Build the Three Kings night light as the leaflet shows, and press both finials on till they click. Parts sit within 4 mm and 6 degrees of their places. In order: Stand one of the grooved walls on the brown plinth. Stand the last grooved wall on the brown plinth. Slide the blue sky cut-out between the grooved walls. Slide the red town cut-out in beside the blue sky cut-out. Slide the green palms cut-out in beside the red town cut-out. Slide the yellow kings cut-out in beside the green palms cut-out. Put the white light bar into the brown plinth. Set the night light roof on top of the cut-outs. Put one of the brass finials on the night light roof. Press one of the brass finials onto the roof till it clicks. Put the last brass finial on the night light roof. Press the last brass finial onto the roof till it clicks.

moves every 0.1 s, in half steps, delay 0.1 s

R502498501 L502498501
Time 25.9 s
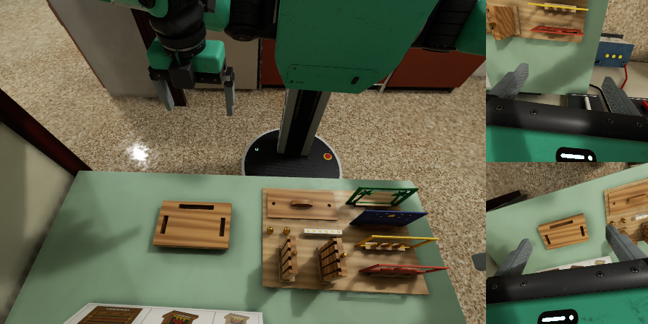C558 R477582333500600501599500485110e408541394 L594587261500600500599500486110e670545315

B499496498
B496484493
B491469487
B487457481
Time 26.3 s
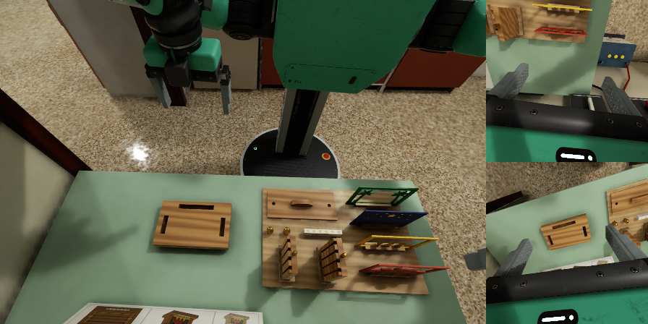C558 R473582335499600501599501484110e405541396 L590587262499600500599501485110e667545315

B485449477
B484445476
B485447477
B487454480
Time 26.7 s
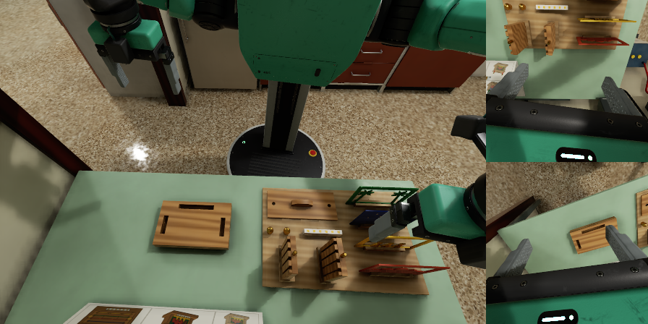C558 R445582352501600501597500478110e385541416 L556586271500600500598500478110e641544318

B490465485
B494480491
hold
L511502499
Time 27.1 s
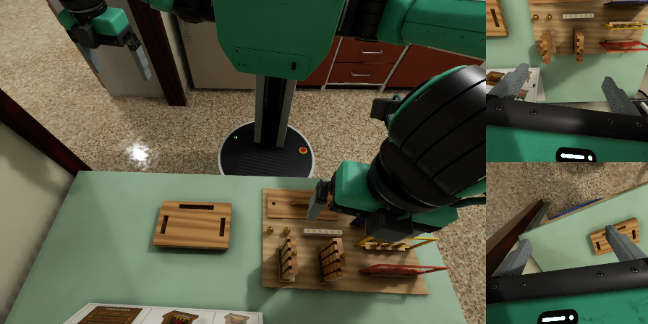C558 R430582362501600500597499474110e371541430 L538586277500600499597499474110e622545321

hold
hold
R494500508
hold
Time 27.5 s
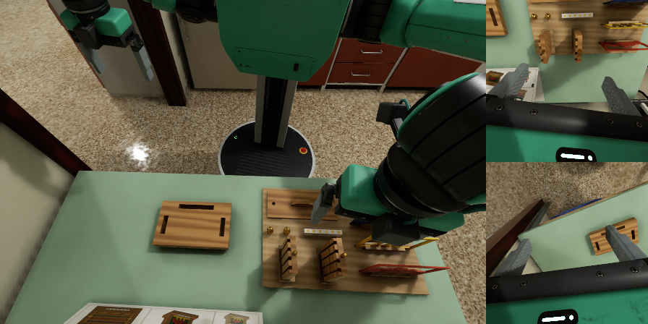C558 R432582362500600501597500474110e370541430 L540587277500600500597500474110e622545321

hold
hold
hold
hold
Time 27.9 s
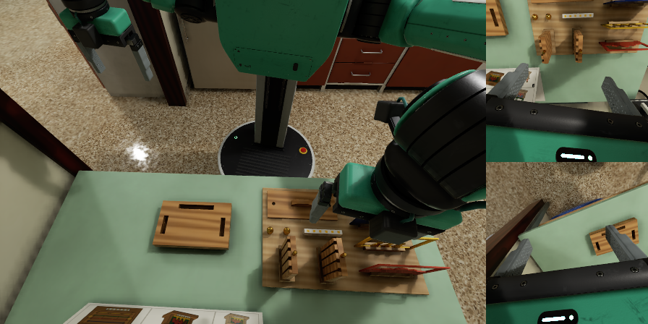C558 R432582362500600501597500474110e370541430 L540587277500600500597500474110e621545321

R475498529 L469516491500488500464
R451498556 L438536482500476500460
R437500568 L428556482500476500460
R437500568 L438568485500480500460
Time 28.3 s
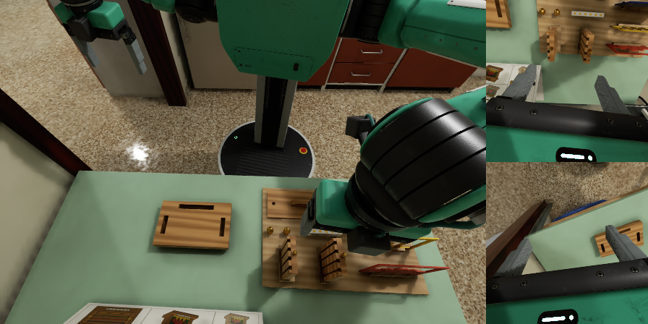C558 R425582369500600500597500474110e368546437 L531592274500600500599500485077e616546318

R443498567 L463586489500486500471e462532480
R448496563 L482596494499492502500e481538485
R468498541 L496598499499496502500e494544488
L502594501500496500500e497544490
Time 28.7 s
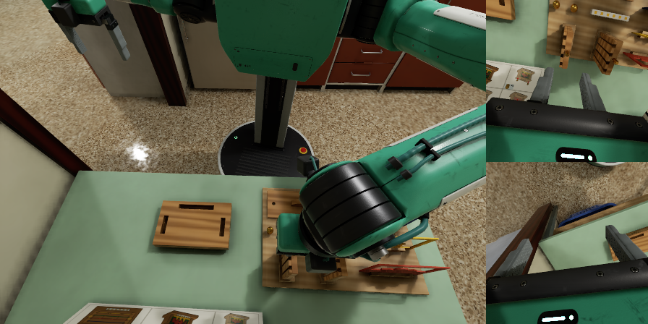C558 R413582382501600500597499474110e366561453 L524610272500600500600500494040e608552314

R502498501 L503560500
hold
hold
L502496504
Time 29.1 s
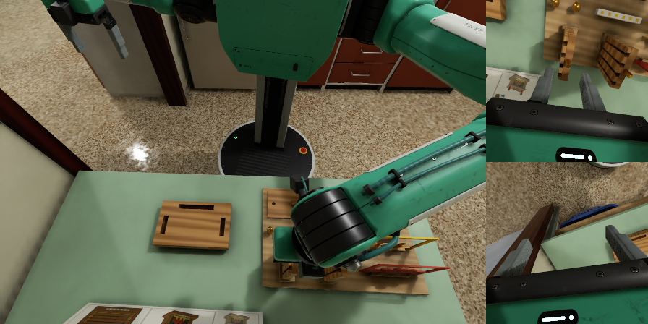C558 R412582383501600501597500474110e366563454 L524621271500600501600500495040e607558313

hold
hold
R504496501 L503498502
L505498504
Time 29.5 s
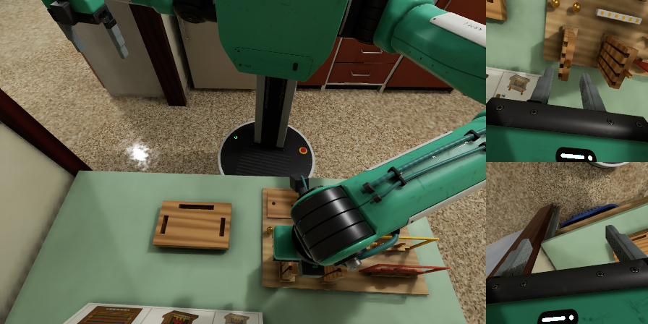C558 R412582383501600501597500474110e366563454 L524621272500600500600500495040e607558313

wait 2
L502498501
hold
L500506503
L498522509
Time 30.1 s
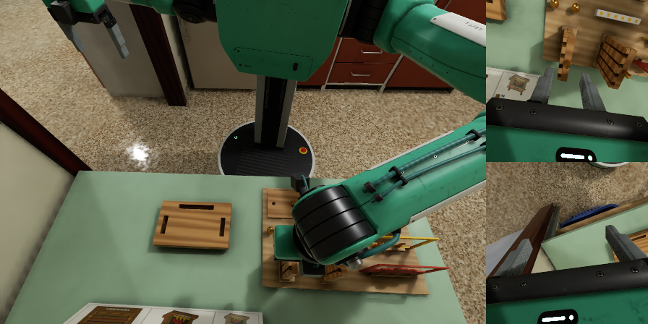C558 R413582383501600501597500474110e366563454 L524621272500600500600500495040e608558313

L497536513
L499542512499500502500
L499542507
L501542506
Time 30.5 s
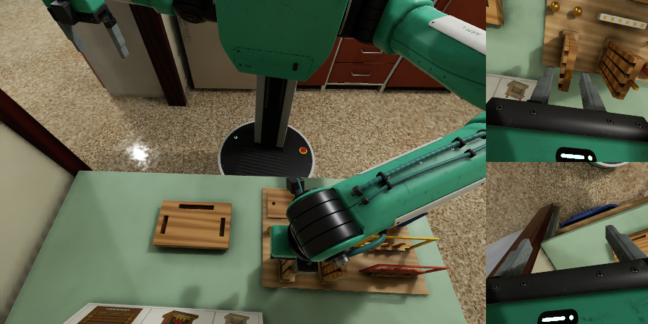C558 R413582383501600501597500474110e366563454 L523626273500600500600500495040e608561312

L500538503
L502526501e492510497
L502516501
R503498502
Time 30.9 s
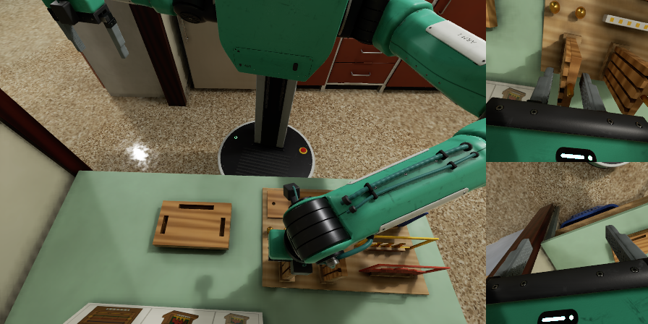C558 R413582383500600501597500474110e366562454 L523636274500600500600500495040e607565312

hold
L504498501500500500460
hold
L502498501
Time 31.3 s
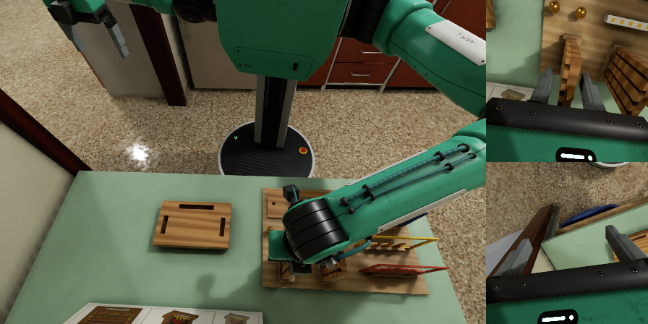C558 R413582383501600501597500474110e366562454 L523636274500600500600500495037e607565312

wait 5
L502496501
hold
hold
hold
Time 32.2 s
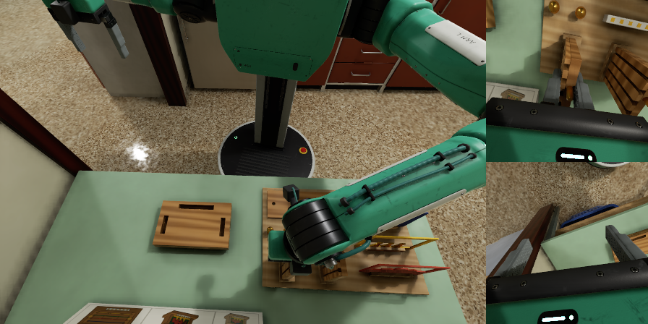C558 R413582383500600501597500474110e366562454 L523636274500600500600500495018e607565311

L500480503
L496462505
L475450516
L451454530
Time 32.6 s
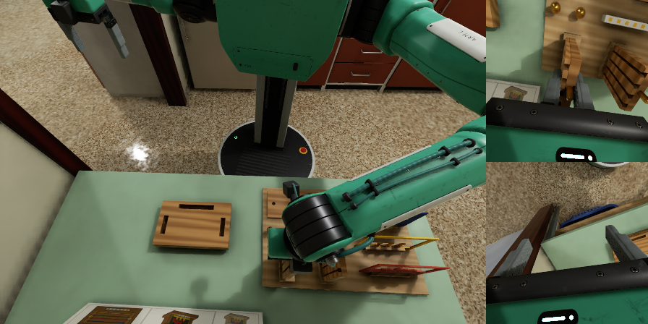C558 R413582383500600501597500474110e366562454 L522631274500600500600500495018e607563312

L428468540e445480493
L416486549e429488490
L409496551e425494492
L409498551e419502493
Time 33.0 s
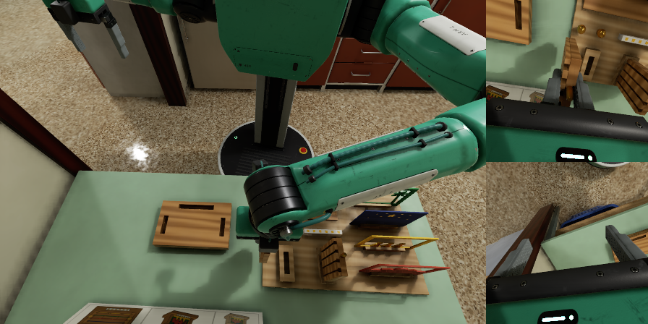C558 R413582383501600501597500474110e366562454 L506626283500600500600500495018e597560310

L409498551e418498497
L412498551
L424502545
L444506533
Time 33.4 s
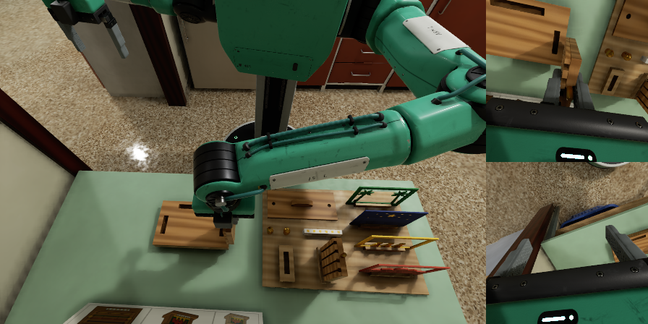C558 R413582383500600501597500474110e366562454 L487626294500600500600500495018e580559310

L471506518
hold
L503498502
hold
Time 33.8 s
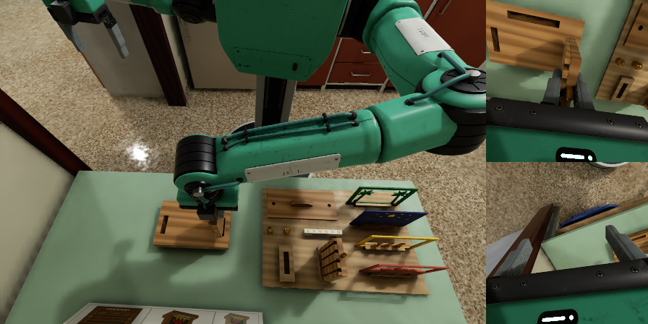C558 R413582383500600501597500474110e366562454 L481628297500600500600500495018e573560310

L500498503
L502506501
L504516498501502498500
L504518498
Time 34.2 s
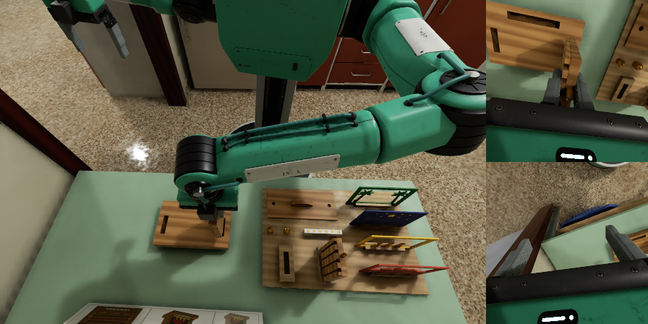C558 R413582383501600501597500474110e366562454 L481629297500600500600500495018e573561310

L503514500500500500500
L503510502
L503512502
L503514502
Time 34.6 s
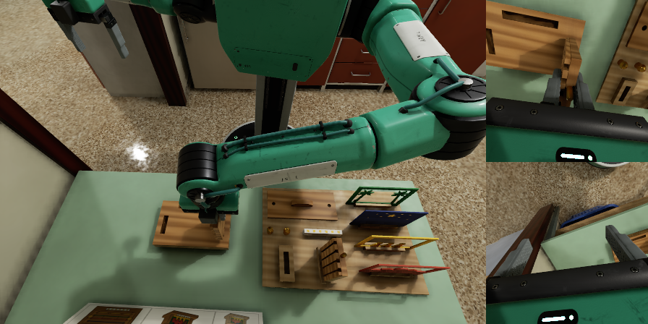C558 R413582383501600501597500474110e366562454 L481632297500600500600500495018e573563310

L503518502
hold
L502502501
hold
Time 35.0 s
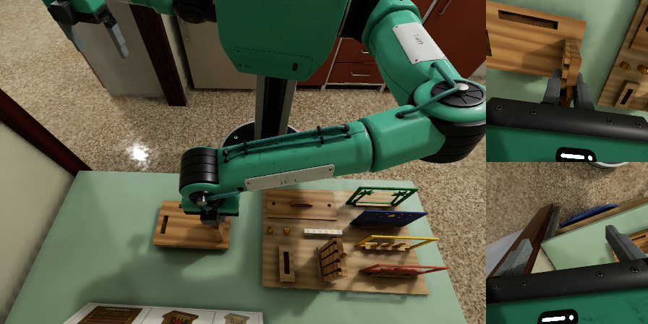C558 R413582383501600501597500474110e366562454 L481635297500600500600500495018e573565310

hold
L503500502500500500514
hold
hold
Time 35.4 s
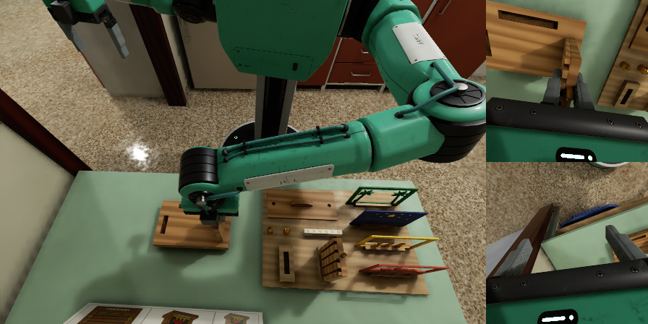C558 R413582383501600501597500474110e366562454 L481635297501600500600499495027e572565310

hold
L502484501e496488502
L502458501e498476503
L503430500e502468504
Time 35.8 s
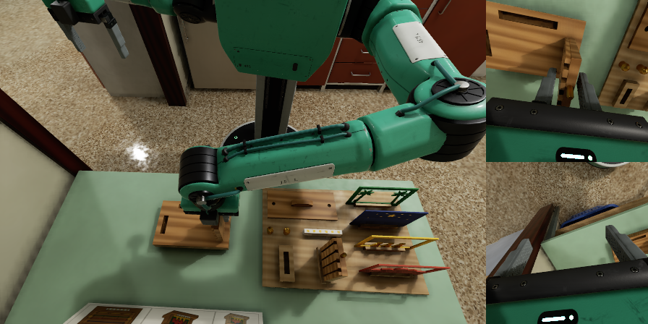C558 R413582383501600501597500474110e366562454 L481634297501600500600499495032e573564310

L506414499e504462505
L526420492e522462504
L560444481e554472502
L591470472502500501503e577488499
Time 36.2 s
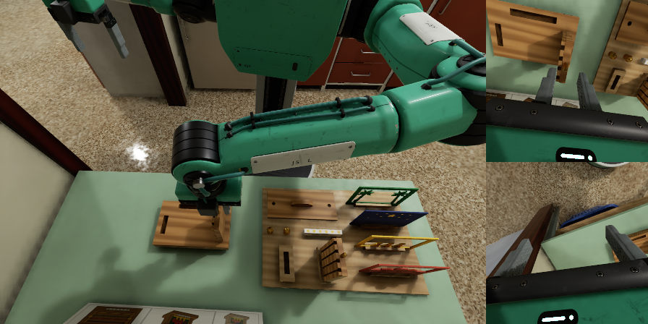C558 R413582383501600501597500474110e366562454 L485618296501600500600499495032e575556311

L600490469e586498501
L603500469500500500500
L599504471
L600506469
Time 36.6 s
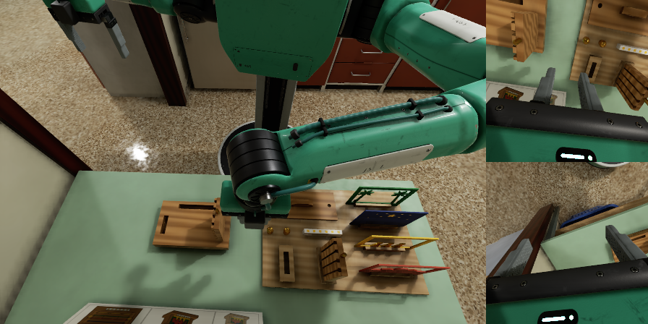C558 R413582383500600501597500474110e366562454 L505616288500600500600500495035e593554311

L601506467e580508514
L601506467500500500504e573506517
L600504469e575508521
L597506469e570510521
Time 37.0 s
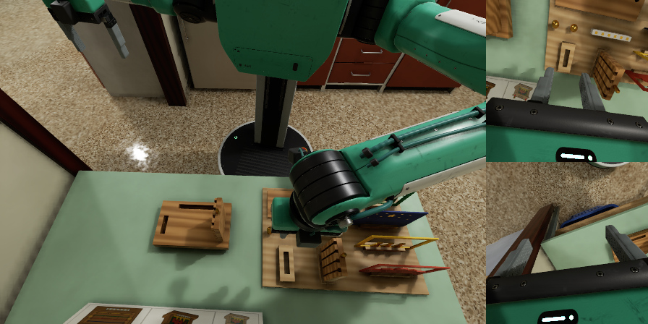C558 R413582383501600501597500474110e366563454 L526618281500600500600500495039e611556314

L595506470
L584510474
L569512480
L545510487
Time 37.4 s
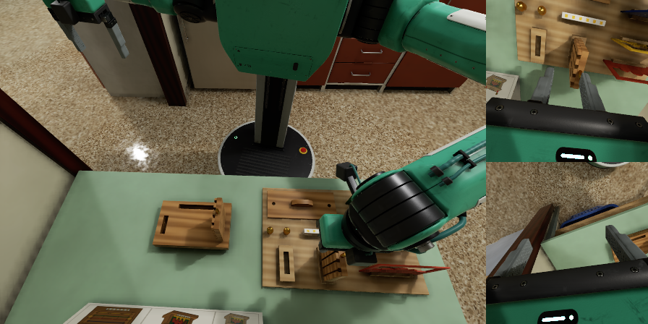C558 R413582383500600501597500474110e366562454 L544619275500600500600500495039e625558319

hold
hold
hold
L502498501
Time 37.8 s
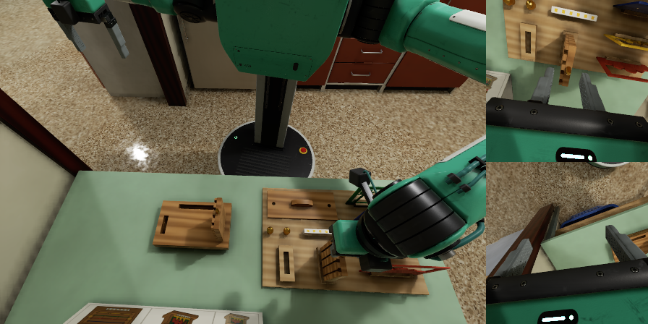C558 R413582383500600501597500474110e366562454 L548621273500600500600500495039e629560320

L502500501
L503514500
L501530498500498500500
L501540498e494512495
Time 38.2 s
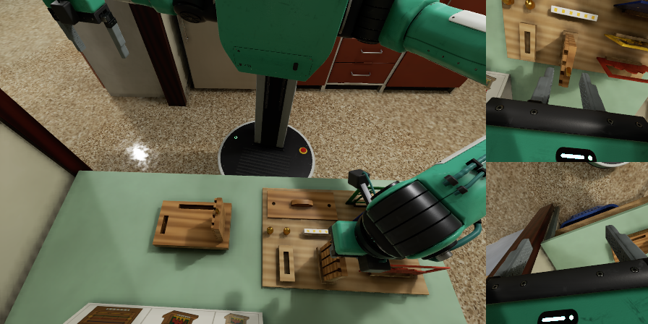C558 R413582383500600501597500474110e366562454 L548623273500600500600500495039e629560320

L500542500
L500542500
L502542501
L503534502
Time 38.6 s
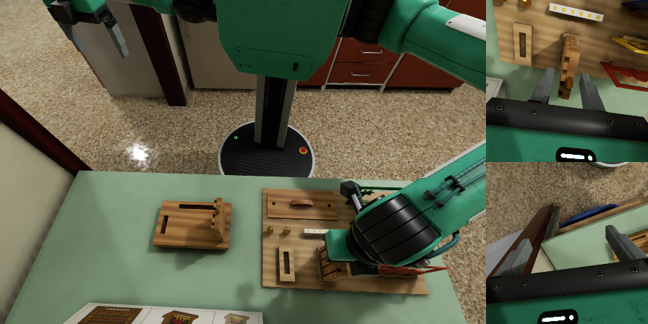C558 R413582383500600501597500474110e366562454 L548632273500600500600500496039e628563319

L503522502
L500508503
hold
hold
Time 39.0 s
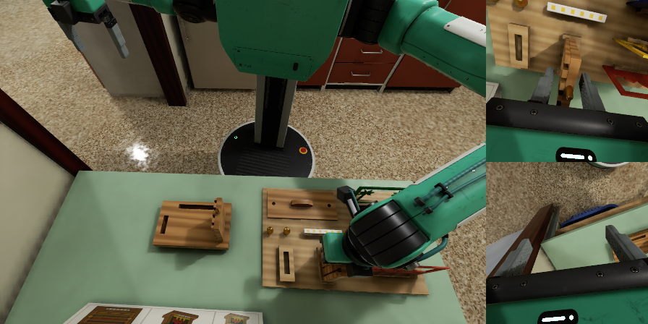C558 R413582383500600501597500474110e366562454 L548636273500600500600500496039e628566319

L502500501500500500461
hold
hold
hold
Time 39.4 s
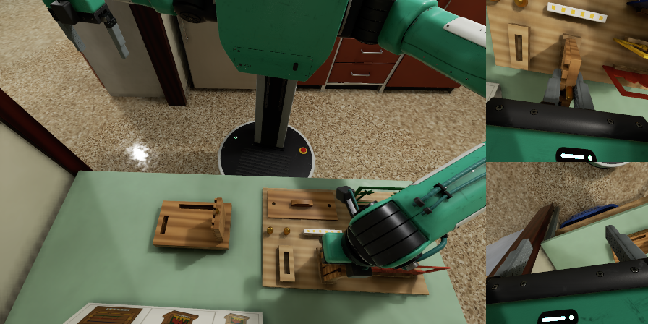C558 R413582383500600501597500474110e366562454 L548636273500600500600500496018e628566319

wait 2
L502478501
L502454501500502500500
L502422501500512500500e499464504
L499400502498524499500e498456506
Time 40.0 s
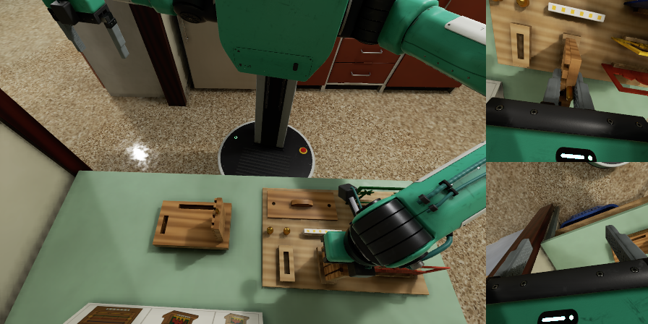C558 R413582383500600501597500474110e366562454 L548632273500600500600500495018e628565319

L493388502499530502500e492456504
L484392505500534500500e483460499
L463410509500542500500e466464491
L443434514500550500500e453470486
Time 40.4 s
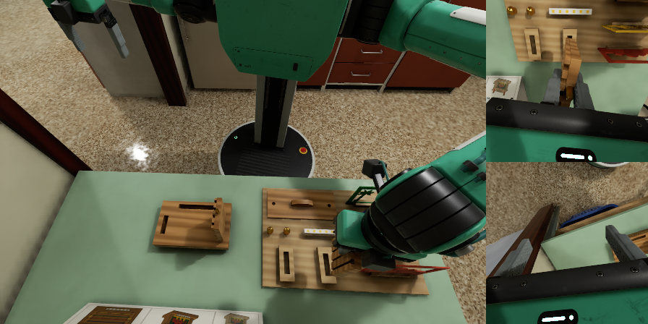C558 R413582383500600501597500474110e366562454 L546611273500600500597500475018e627555320

L434458517500558500500
L430474519500566500500
L420486521500570500500
L412494522500570500500
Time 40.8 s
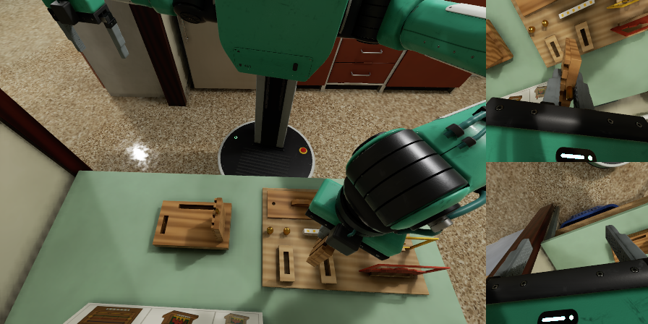C558 R413582383500600501597500474110e366563454 L533601276500600500578500438018e617551317

L403498526500570500500e418498479
L402498525500570503500e415498482
L403496526499570502500e415504485
L403498526499570502500e409506487
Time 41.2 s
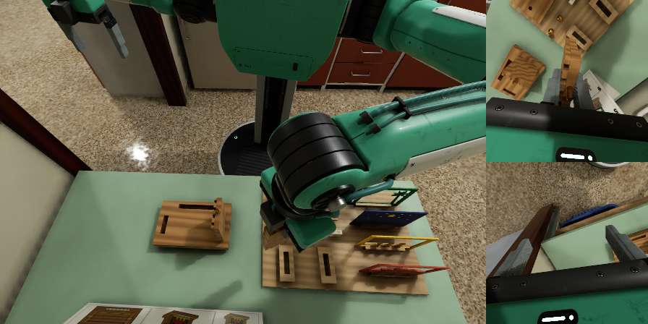C558 R413582383500600501597500474110e366562454 L513600281500600500538500407018e601551313

L405498525499570502500e408506491
L408498524502570501500e411508497
L410498524500570500500e409510500
L410498524499570502500e412508505
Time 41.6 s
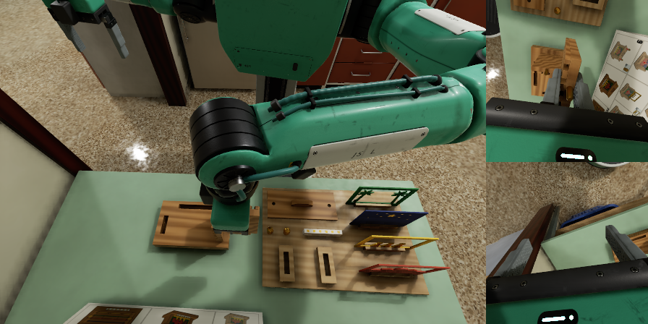C558 R413582383500600501597500474110e366562454 L492600287500600500487501401018e582552311

L410498524499570502500e411508510
L414498522499570502500e412512512
L416498523499570502500e411510517
L417500522499570502500e412508522
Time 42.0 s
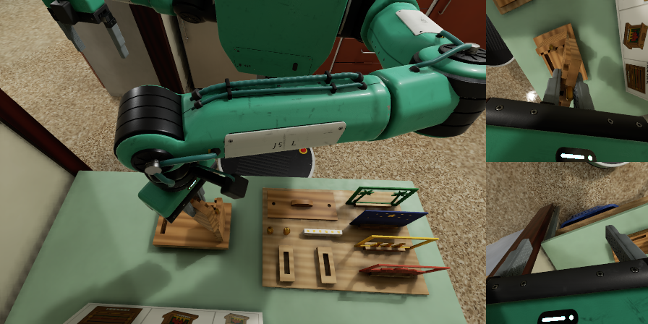C558 R413582383500600501597500474110e366562454 L473600291500600500440500420018e564554313

L423502521500570500500e416512526
L432508518500570500500e426516526
L439520516499570502500e433520524
L445534515499568502500e439526523
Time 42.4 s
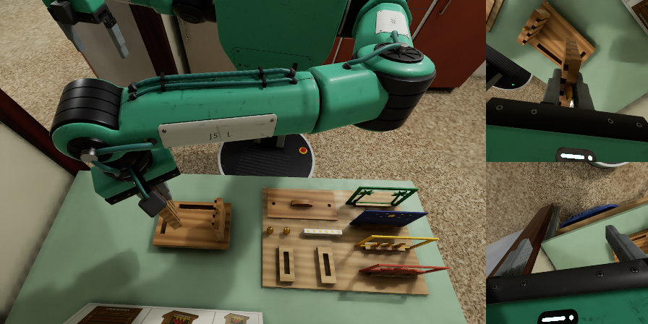C558 R413582383500600501597500474110e366562454 L458601295501600500411501454018e547556318

L448558515499552502500e440538522
L455582513500532500500e450548522
L473600509500520500500e463558512
L488600506499516502500e482556504
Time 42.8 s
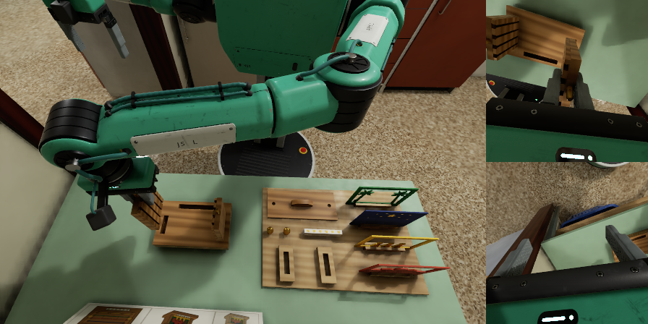C558 R413582383500600501597500474110e366562454 L445614298501600500400501497018e535563323

L500564503499510502500
L503520502
L503496502
hold
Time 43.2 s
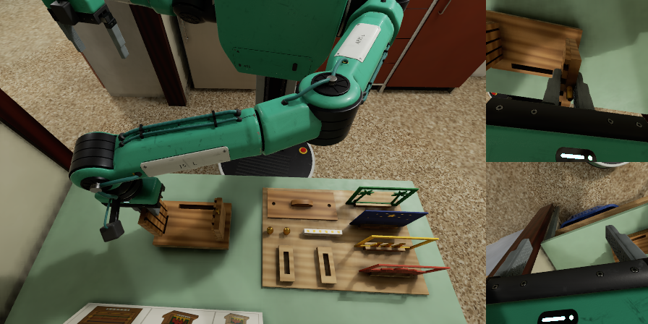C558 R413582383500600501597500474110e366562454 L443628299500600500400500505018e534570323

hold
L502506504499502502500
L502516507
L502518507
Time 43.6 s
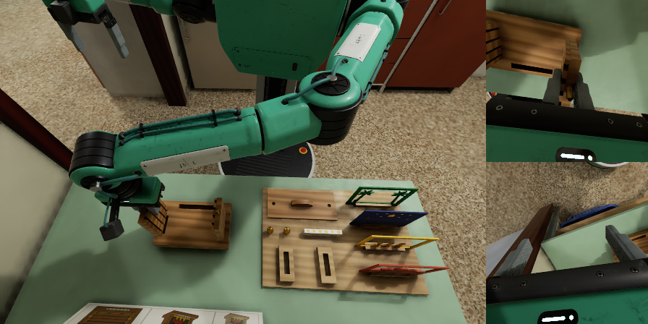C558 R413582383501600501597500474110e366562454 L443628299500600499400500505018e534571323

L502514504
L503512502
L503512502
L503516502
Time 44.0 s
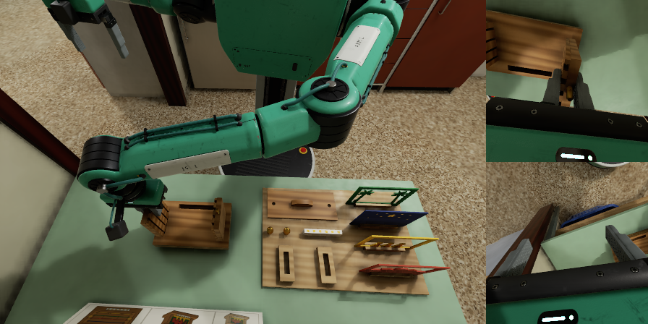C558 R413582383501600501597500474110e366562454 L443632300500600499400500505018e534573322

L502518504
L502510504
hold
hold
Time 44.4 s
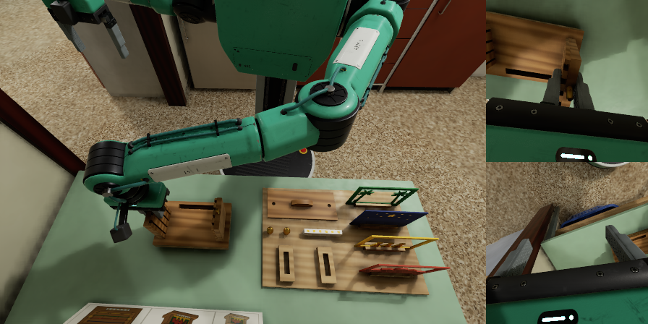C558 R413582383501600501597500474110e366562454 L443635300500600499400500505018e534574322

L502502504502500501514
hold
hold
hold
